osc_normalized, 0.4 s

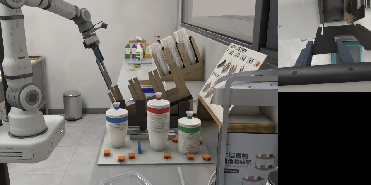R 339 290 331, 37 2 -93, 5 -100 0, 45. Camera 602 -1214 573, -5 96 -26, 100 5 -1

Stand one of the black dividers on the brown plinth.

[0.065, 0.003, -0.145, 0.000, 0.000, 0.000, 0.36]
